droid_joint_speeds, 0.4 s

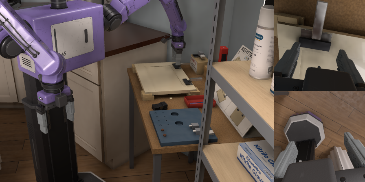R joints 166 28 5 140 118 44 -149, 340 -249 981, 0 0 -100, -1 -100 0, 94. L joints 153 57 -75 82 34 -46 -37, 114 742 867, 0 0 -100, 77 -64 0, 74. Torso joints 785. Base. Camera 1145 -757 1548, -60 67 -44, 74 67 1

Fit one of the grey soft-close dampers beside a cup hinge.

[0.00, 0.00, 0.01, 0.00, 0.00, 0.00, 0.01, 0.00, -0.14, -0.51, 0.37, 0.63, -0.04, 0.32, 0.20, 0.27, 0.000, 0.000, 0.000, 0.000]
